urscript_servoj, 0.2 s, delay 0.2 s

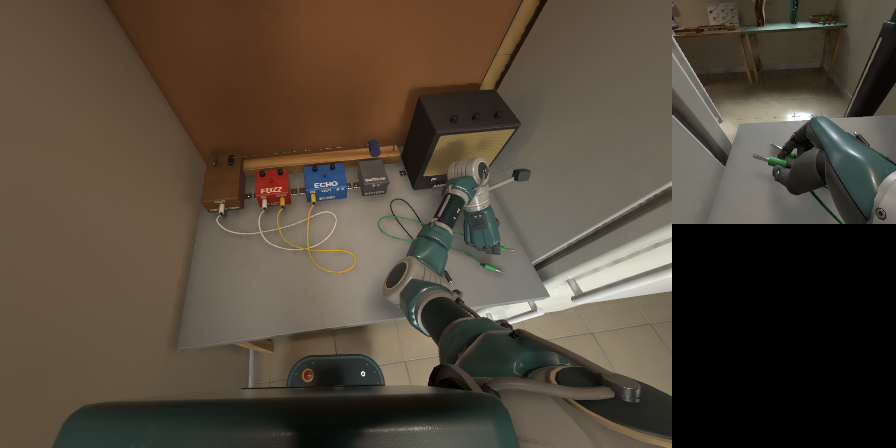R joints 33 -4 37 72 -69 -116 158, 407 -437 56, -10 -61 -79, -98 22 -4, 2, tips 15 34 124, 16 58 125, 7 45 63, -10 42 56, -22 41 51. Torso joints 723. Base. Head -1 59. Camera 121 -5 669, 51 -1 -86, -2 -100 0
servoj([0.5777, -0.0616, 0.6479, 1.2499, -1.2102, -2.0166, 2.7654])
rq_move(249)
set_thumb([0.015, 0.034, 0.124])
set_index([0.016, 0.058, 0.125])
set_middle([0.007, 0.045, 0.063])
set_ring([-0.010, 0.042, 0.056])
set_little([-0.022, 0.041, 0.051])
set_torso([0.723])
set_base([0.000, 0.000, 0.0000])
set_head([-0.0220, 1.0299])

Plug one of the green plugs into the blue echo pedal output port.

servoj([0.3670, -0.0989, 0.3824, 1.5559, -1.0839, -2.0041, 2.5949])
rq_move(255)
set_thumb([0.017, 0.042, 0.122])
set_index([0.017, 0.051, 0.123])
set_ring([-0.011, 0.042, 0.056])
set_base([0.000, 0.000, 0.0005])
